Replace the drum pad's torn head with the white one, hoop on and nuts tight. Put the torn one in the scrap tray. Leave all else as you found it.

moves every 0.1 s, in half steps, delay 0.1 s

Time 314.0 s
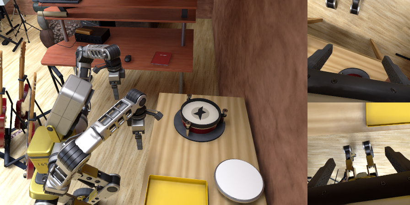C541 R480701422500600500502500400110e431662371 L451690488500600500498500600110e405664536

hold
R500498500 L500498500
R500490500e500490500 L500490500e500490500
R500478500e500478500 L500478500e500478500
R500468500e500466500 L500468500e500468500
R500462500e500462500 L500462500e500462500
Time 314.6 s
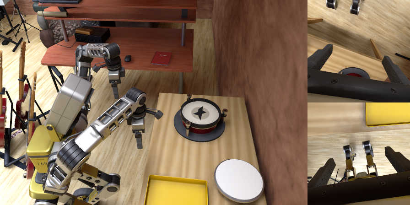C541 R480699422500600500502500400110e431660371 L451688488500600500498500600110e405662536

R500452500e499458502 L500454500e499458497
R500450500e501458503 L500450500e500456496
R500452500e501458503 L500452500e499456497
R500458500e500458500 L500456500e500458500
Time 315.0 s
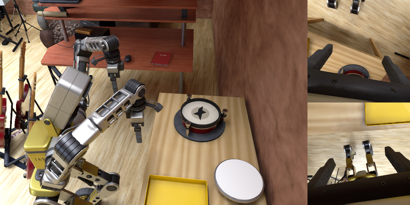C541 R480689422500600500502500400110e431651372 L451678488500600500498500600110e405653535

R500458500e500458500 L500458500e500458500
R500460500e501458498 L500462500e501460503
R500460500e501458498 L500460500e499458502
R500458500e500458500 L500458500e500458500
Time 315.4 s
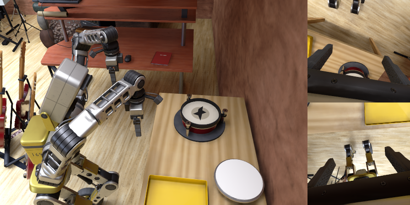C541 R480680422500600500502500400110e431642372 L451669488500600500498500600110e405644535

R500458500e500458500 L500458500e500458500
R500458500e500458500 L500458500e500458500
R500458500e500458500 L500458500e500458500
R500460500e500458500 L500460500e500458500
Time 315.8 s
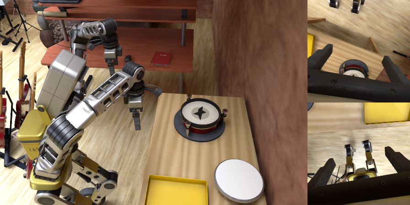C541 R480671422500600500502500400110e431633372 L451660488500600500498500600110e405635535

R500460500e500458500 L500460500e500458500
R500458500e500458500 L500458500e500458500
R500458500e500458500 L500458500e500458500
R500458500e500458500 L500458500e500458500
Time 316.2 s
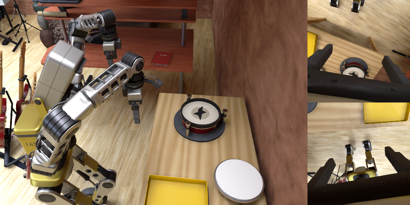C541 R480662422500600500502500400110e431624372 L451651488500600500498500600110e405626535

R500460500e500458500 L500458500e500458500
R500458500e500458500 L500458500e500458500
R500458500e500458500 L500458500e500458500
R500460500e501458498 L500460500e501460503
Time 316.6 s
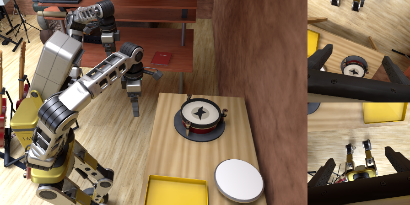C541 R480653422500600500502500400110e431615372 L451641488500600500498500600110e405617535

R500466500e499458497 L500468500e500460504
R500476500e500464496 L500478500e500468504
R500486500e499480497 L500486500e501482503
R500496500
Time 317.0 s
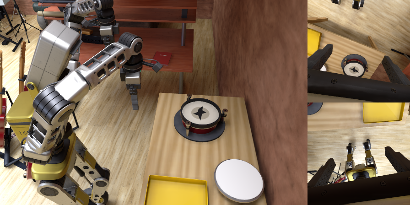C541 R480645422500600500502500400110e431606371 L451634488500600500498500600110e405608536

hold
hold
hold
B500500502
B500500508
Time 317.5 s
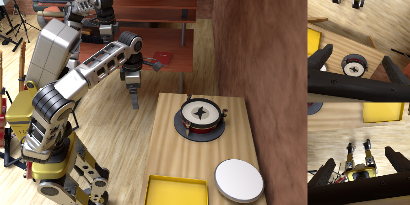C541 R480645422500600500502500400110e431606371 L451634488500600500498500600110e405608536

B500500518
B500500529
L499500502 B500500539
B500500548
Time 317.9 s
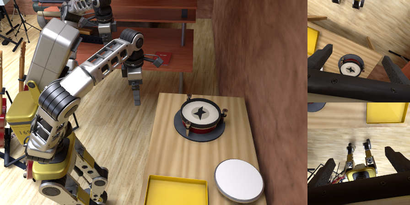C541 R481645429500600500508500400110e434606374 L448634493500600500492500600110e401608537

R501500503 L499500502 B500500556
B500500563
B500500569
B500500574
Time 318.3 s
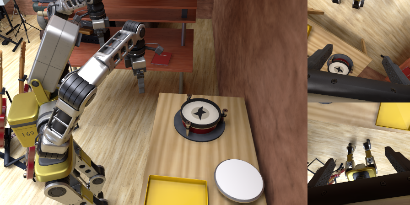C541 R481645446500600500525500403110e444606384 L437634504500600500474500597110e384608539

B500500578
B500500581
B500500582
B500500581
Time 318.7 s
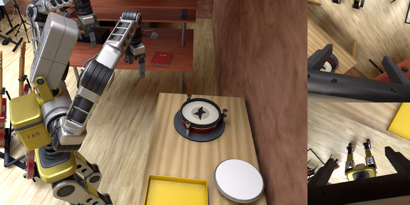C541 R477645470500600500547500412110e456606400 L421634515500600500453500588110e362608538

B500500579
B500500576
B500500572
B500500566
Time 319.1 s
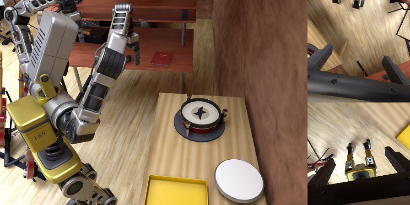C541 R467645491500600500566500425110e463606419 L402634522500600500433500575110e339608530

B500500560
B500500552
B500500544
R501500498 B500500534
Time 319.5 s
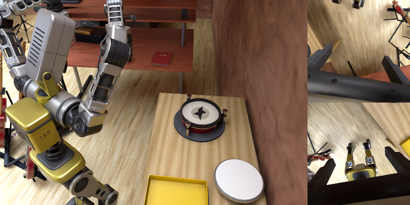C541 R457645505500600500578500438110e465606434 L388634525500600500422500562110e323608521

B500500524
B500500514
R501500498 L503500499 B501500505
B507500500
